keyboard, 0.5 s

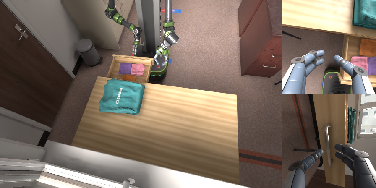R -216 1310 1121, -21 28 -94, -6 -96 -27, 30, tips 0 -24 146, 12 23 146, -12 23 147. L 40 1101 827, -8 94 -33, -98 -2 18, 24, tips 0 21 145, 12 -20 146, -12 -20 146. Base. Camera 2022, -10 89 44, 99 11 0

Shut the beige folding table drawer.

R> a5 f3 s19
